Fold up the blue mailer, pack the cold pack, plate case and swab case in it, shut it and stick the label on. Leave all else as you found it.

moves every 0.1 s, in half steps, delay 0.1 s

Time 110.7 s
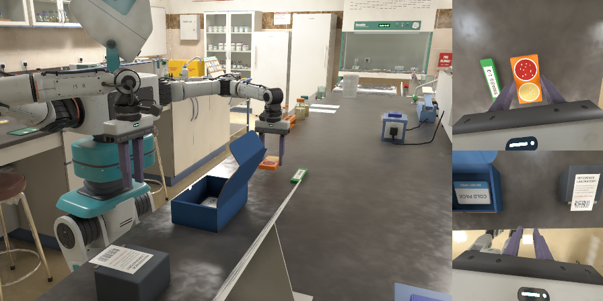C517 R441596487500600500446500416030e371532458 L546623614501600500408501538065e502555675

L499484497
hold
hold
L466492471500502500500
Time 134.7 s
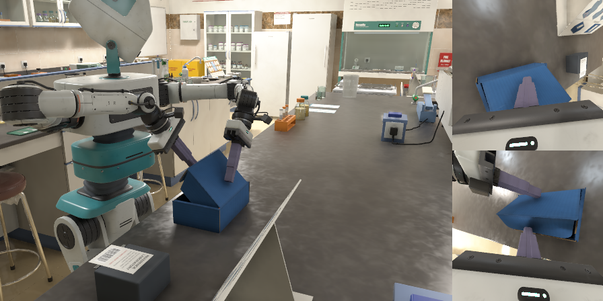C517 R477601535549580535466554423000e391538459 L504608522478584450466445424000e513554631

R506528497e506502501 L490516506
R496536500e503510499 L490520506
R492536503 L490522506
R492530503 L490522506
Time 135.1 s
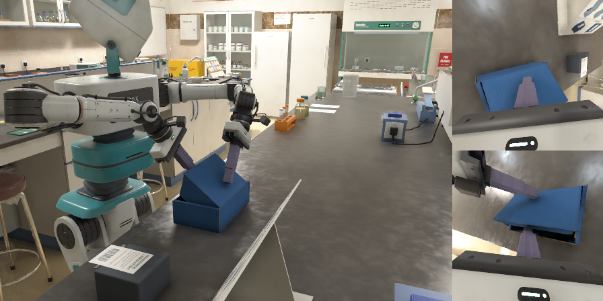C517 R478607535549580535466554423000e392540459 L502610522479584449466445424000e513555631

R492524503 L493522505
R492516503 L494522503
R496508500 L496518503
R501502498500502500500
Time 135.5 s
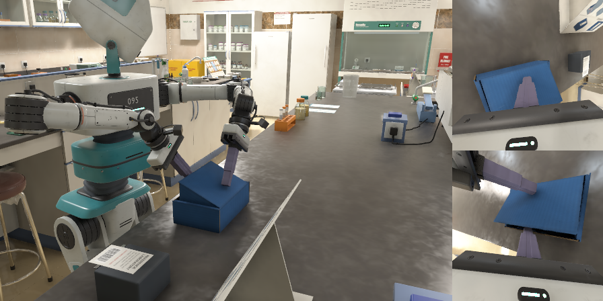C517 R476613536549580535466554423000e392543458 L501612523478584450466445424000e513556632

hold
hold
R502496496 L499514502502502501500
R498490499 L500518500
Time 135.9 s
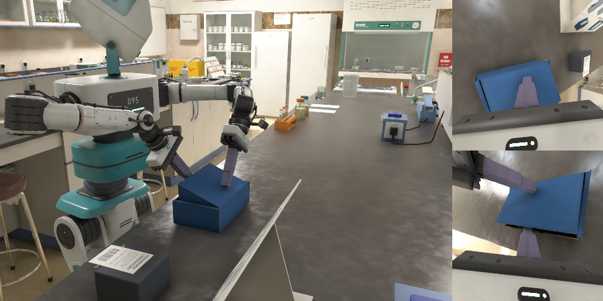C517 R475613536549580535466555423000e392543458 L501612523478584450466445424000e513556632

R490466502 L500520500
R490446502 L500520500
R517456489 L502516501
R552484471500502500500e515492506
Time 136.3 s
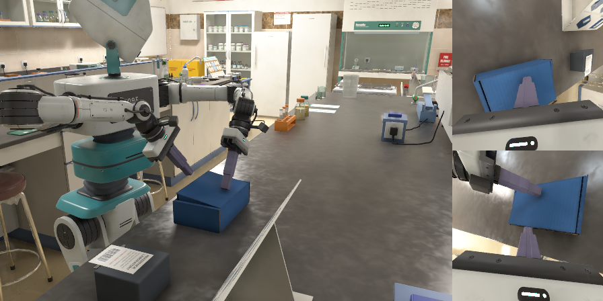C517 R473605536549580535466554423000e390540458 L501614523477584450466445424000e513557631

R563516463e526504507
R553536469e526522502 L504504502
R529538484e518522500 L504480514
R507532495 L509452530
